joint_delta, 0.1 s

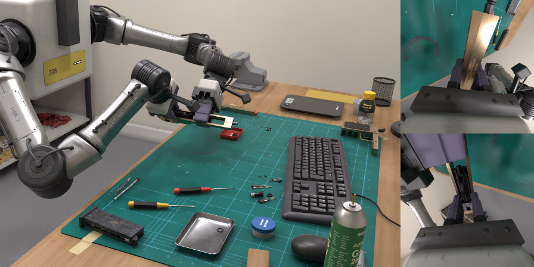R joints 47 28 -41 118 81 -84 70, 447 -36 119, 0 71 -71, 0 -71 -71, 20. L joints 76 28 -79 96 99 -55 60, 539 -21 102, 1 -71 -71, -1 -71 71, 22. Torso joints 331. Base. Camera 919 -1139 554, -30 87 -38, 94 34 5

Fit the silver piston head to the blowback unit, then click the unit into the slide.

R500497497501499500504489 L501499502498504499504487
